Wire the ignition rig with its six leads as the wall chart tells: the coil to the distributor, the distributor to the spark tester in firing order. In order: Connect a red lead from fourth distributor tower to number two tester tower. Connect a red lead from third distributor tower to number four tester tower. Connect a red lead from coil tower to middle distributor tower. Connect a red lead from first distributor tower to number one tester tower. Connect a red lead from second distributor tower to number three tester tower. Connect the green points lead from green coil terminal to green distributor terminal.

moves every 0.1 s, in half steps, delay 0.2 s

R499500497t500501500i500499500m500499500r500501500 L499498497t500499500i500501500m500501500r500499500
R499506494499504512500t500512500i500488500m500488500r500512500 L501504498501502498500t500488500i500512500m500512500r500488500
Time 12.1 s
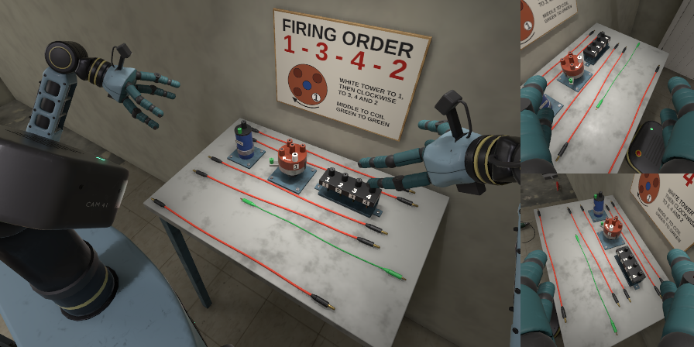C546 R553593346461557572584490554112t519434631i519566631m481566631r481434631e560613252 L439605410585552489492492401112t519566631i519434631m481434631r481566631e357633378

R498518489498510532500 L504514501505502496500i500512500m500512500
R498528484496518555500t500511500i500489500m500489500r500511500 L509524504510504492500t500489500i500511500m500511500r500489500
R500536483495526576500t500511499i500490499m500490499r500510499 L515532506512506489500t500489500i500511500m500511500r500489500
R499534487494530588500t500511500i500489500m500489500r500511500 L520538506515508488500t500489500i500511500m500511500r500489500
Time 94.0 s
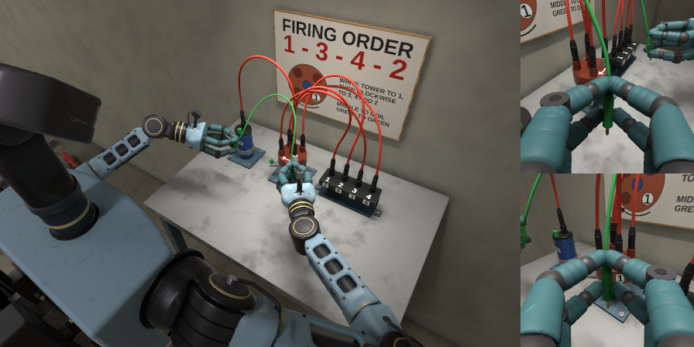C546 R509658407500504600600503500000t519494630i519503630m481511630r481489631e540643283 L470653432597522494494498400000t519506630i519497631m481490631r481511631e357661392

R436520599525560495500t500506496i500488493m500487494r500513494 L485480576499488463500
R448524588521562495500t499500500i500498499m500496499r500504499 L490484575499486463500
R466524569515560496500 L501490570501486467500
R479522553511556495500i500498498r500505498 L510498560501486469500
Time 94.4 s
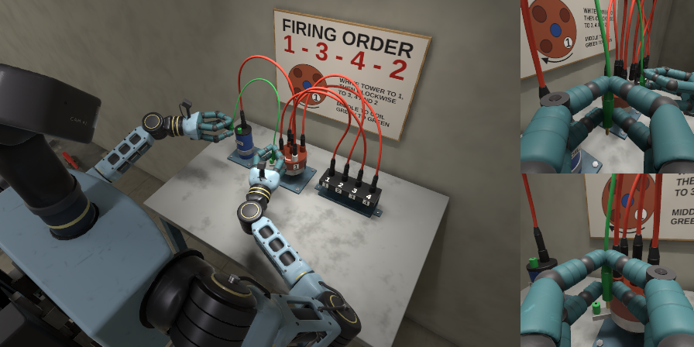C546 R499661426535488593594504465000t519492630i519504630m481511631r481488631e517664308 L467649447600499501501498400000t519506630i519497631m481490631r481511631e364666389

R492518533507544497500t500501499i500498498m500495498 L519506540501488477500
R499514519504534498500 L523510523501490484500
R503508507 L519506508
R502502501500510500500
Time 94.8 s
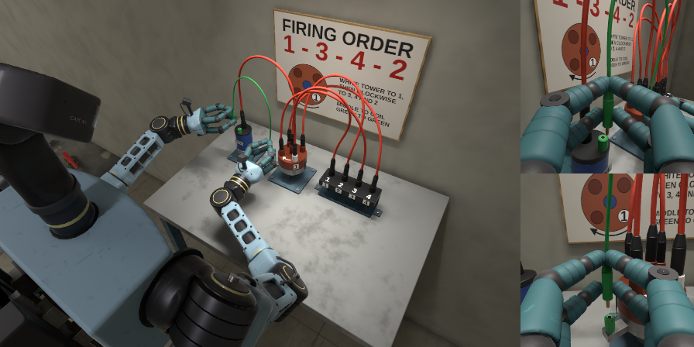C546 R497665434558482579581504442000t518491630i519505630m481512631r481488631e501666321 L469649456598484507507498400000t519506630i519497631m481490631r481511631e373669388

L502500497500498500500
Rt500502500
Ri500497499
hold
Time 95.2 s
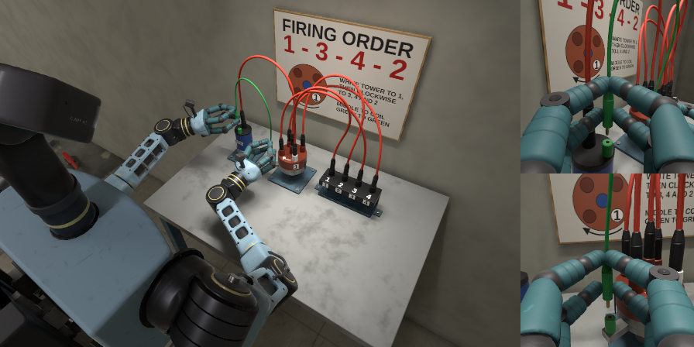C546 R497665434563482575577504436000t518491630i519505630m481512631r481488631e496665325 L470650457598482509509498400000t519506630i519497631m481490631r481511631e376670387

Rt500502499
L502498497
R503498495 L503498495
hold
hold
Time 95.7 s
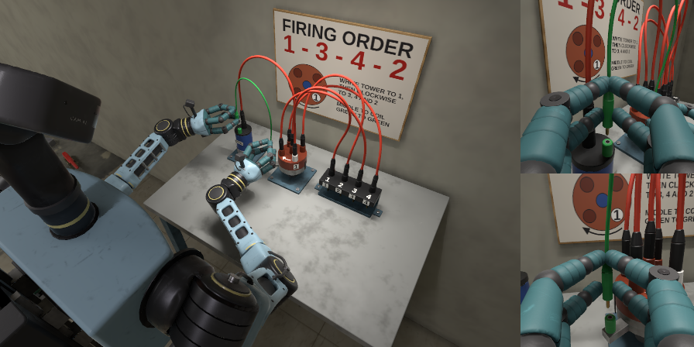C546 R497665434563482575577504436000t518492630i519505630m481512631r481488631e496665325 L471650457598482510509498400000t519506630i519497631m481490631r481511631e376670387

hold
hold
R499508497 L502506497501500496500
R499516497499500497500 L502512497502500494500
R501522498 L502518497
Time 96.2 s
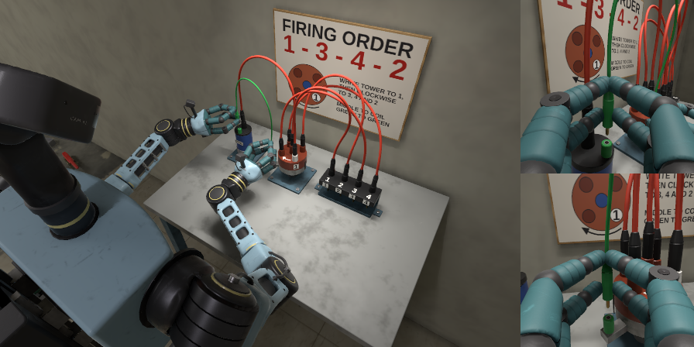C546 R497665434563482575577504436000t518492630i519505630m481512631r481488631e496665325 L471650457598482510509498400000t519506630i519497631m481490631r481511631e377670387

R501522498498500499500 L502520497
R499524497497500501500e499496504 L502522497
R499524497496500502500 L501524498501500503500
R501528498495500504500 L501528498498500506500
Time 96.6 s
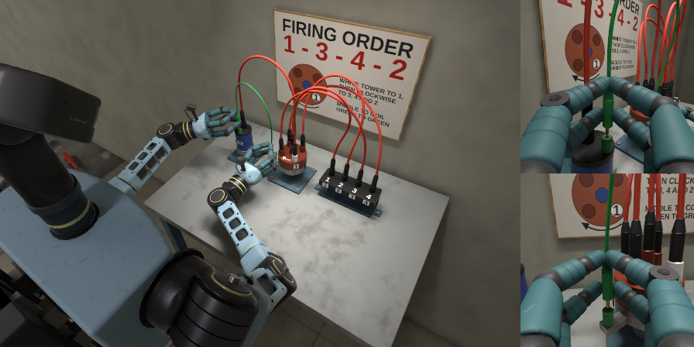C546 R497669434563482576577503436000t518492630i519505630m481512631r481488631e495665325 L471654457597479509509498400000t519506630i519497631m481490631r481511631e379671385

R502526501494500506500 L503528499499500509500
R502518501i500496499 L503526499
Lm500533477
hold
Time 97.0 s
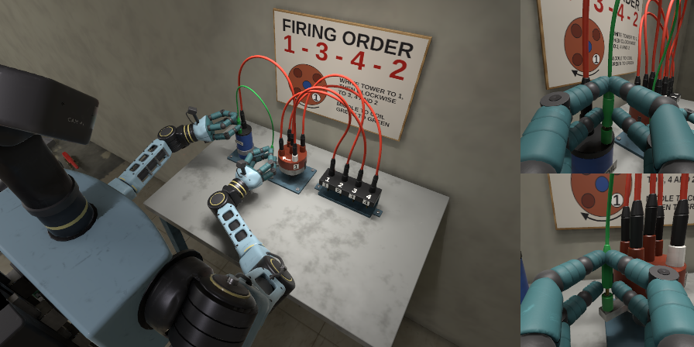C546 R497674434563485576577502436000t518492630i519505630m481511631r481489630e495665325 L471657457598481509509498400000t519506630i519497631m481490631r481511631e379671386

hold
L503518499497500505500
L503520499498500506500
L503522499498500506500
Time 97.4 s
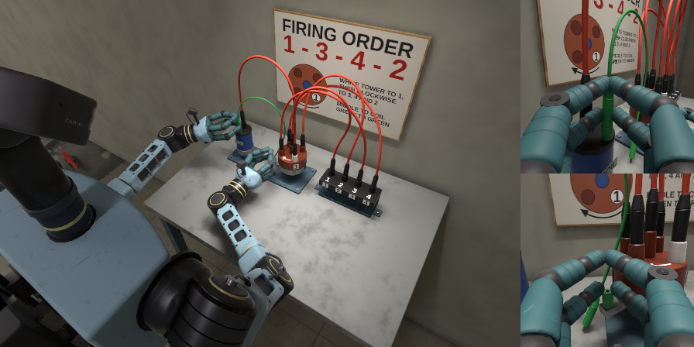C546 R497674434563485576577502436000t518492630i519505630m481511631r481489631e495665325 L471657457598481509509498400000t519506630i519497631m481490631r481511631e379671386

hold
hold
hold
L503522499
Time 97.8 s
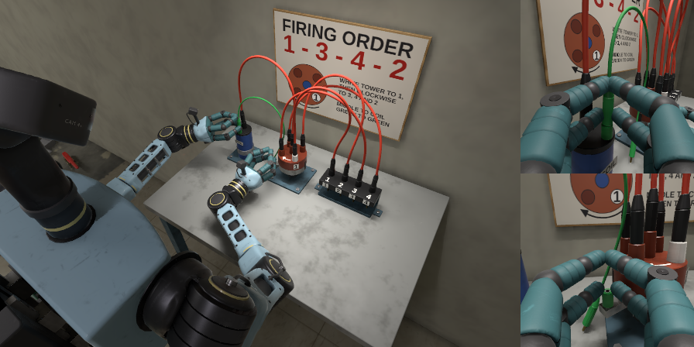C546 R497674434563485576577502436000t518492630i519505630m481511631r481489631e495665325 L471657457598482510510498400000t519506630i519497631m481490631r481511631e379671386

L503524499498500506500
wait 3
R503500499504500498500
R501496498506500494500
hold
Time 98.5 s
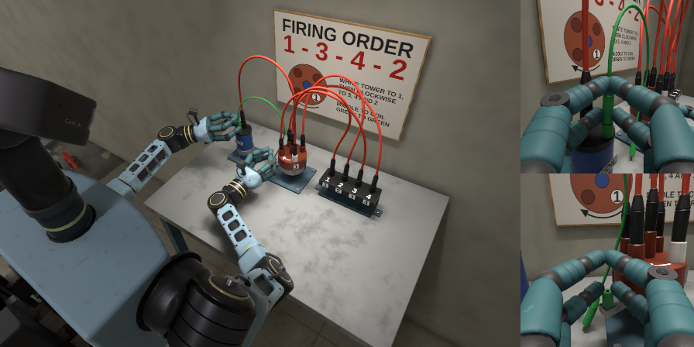C546 R497674434563485576577502436000t518492630i519505630m481511631r481489631e495665325 L471657457598482510510498400000t519506630i519497631m481490631r481511631e379671386

R502496501
Ri500498498
hold
Ri500498499r500501500
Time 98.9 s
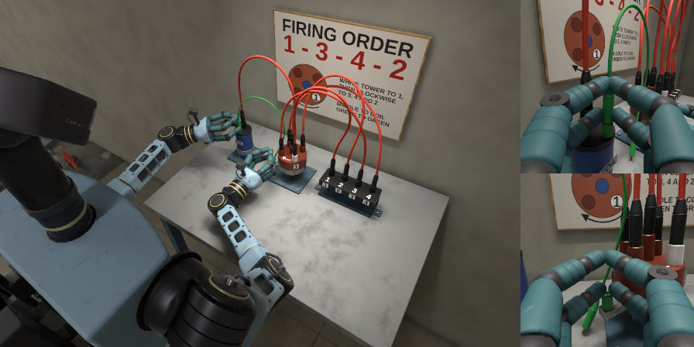C546 R497673434563482576577502436000t518492630i519505630m481508630r481492629e495665326 L471657457598482510510498400000t519506630i519497631m481490631r481511631e379671386

Ri500497499
Rt500499501i500502502m500499502r500501502
R503502502i500502501
R504504505t500500501m500498501r500502501
R504504505t500502500i500500501m500496500r500503500
Rt500503500i500499500
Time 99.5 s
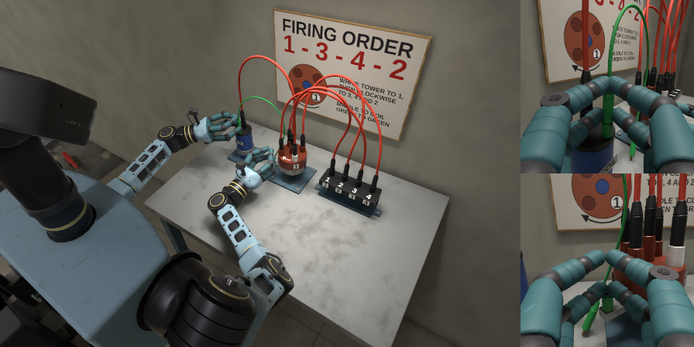C546 R497673434563482576577502436000t518491631i519507631m481508631r481493631e494665326 L471657457598482510510498400000t519506630i519497631m481490631r481511631e379671386

Rt500504498i500492496m500490496r500510496
Rt500513493i500478487m500477487r500523487
Rt500519488i500470479m500468478r500532479
Rt500512493i500480488m500477486r500522487
R503500502t500505497i500489494m500487493r500512493
Rt500499500i500498499m500496497r500503498
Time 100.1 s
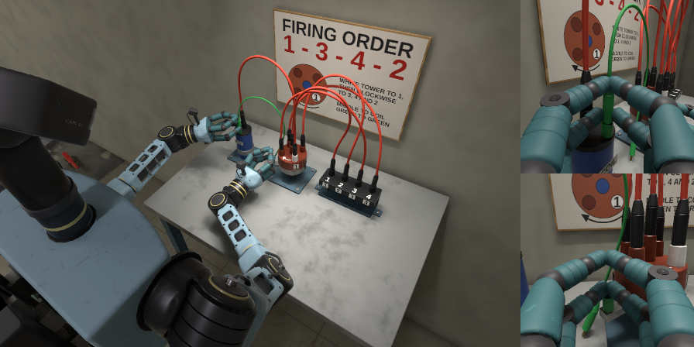C546 R497673434563482576577502436000t518494629i519504630m481506631r481495631e494665326 L471657457598483510510498400000t519506630i519497631m481490631r481511631e379671386

R502500501t500499500i500499499m500497498r500503498
Rr500503498
Rm500496498
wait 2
R503498502
Rt500499501i500502501m500501500r500499500
hold
R503500499t500500501i500501501
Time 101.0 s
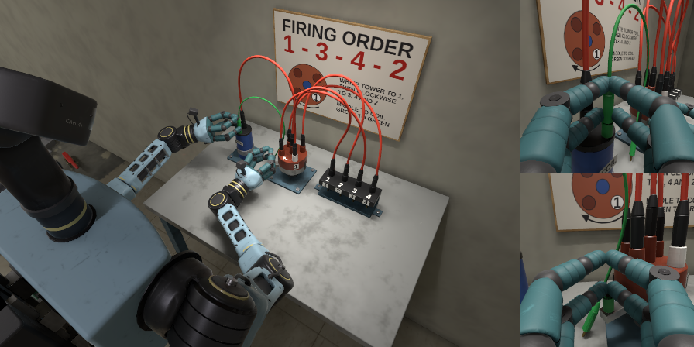C546 R497673435563482576577502436000t518492630i519505630m481507631r481494631e494665326 L471658457598483510510498400000t519506630i519497631m481490631r481511631e379671386

Rt500502500m500499500r500501500
Rt500503500i500499500m500498500
R502502501t500499500i500500499m500500499r500499500
R502500501t500508496i500486493m500487493r500513493 L503516499
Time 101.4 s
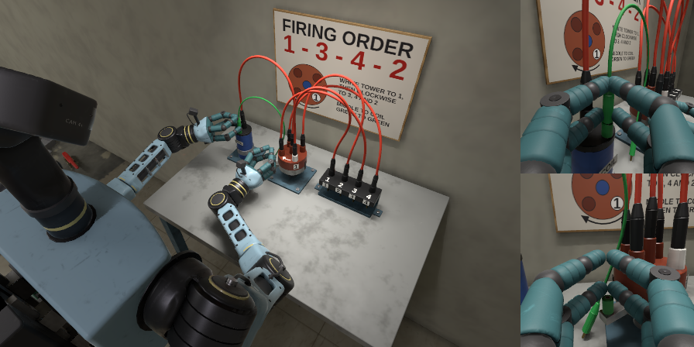C546 R497672434563482576577502436000t518492631i519507631m481508631r481493631e495665326 L471658457598483510510498400000t519506630i519497631m481490631r481511631e379671386

R502490501t500516490i500474484m500474484r500525484 L501494498498500499500
R502478501t500522487i500468477m500468477r500532477 L499472497500500493500
R502470501t500515492i500477485m500477485r500523485 L499456497501500491500
R501464496t500508496i500486492m500486492r500514492 L498448496
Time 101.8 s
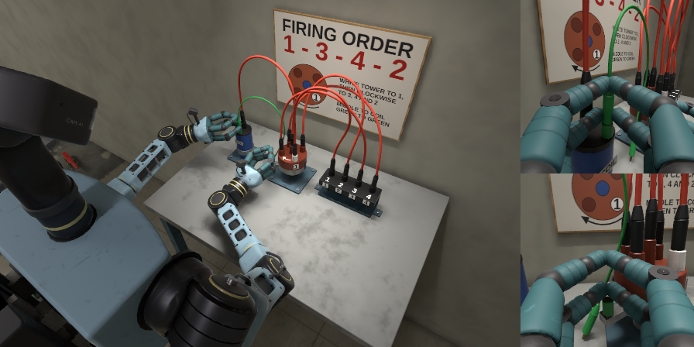C546 R498671435563482576577502436000t518494629i519504630m481505630r481495630e495665326 L472657457598481510510497401000t519506630i519497631m481490631r481511631e379671385

R498470492t500501499i500496497m500496497r500504497 L499458494
Rt500498500i500500499m500500499r500500499
Rm500500499r500500499
Rt500499500
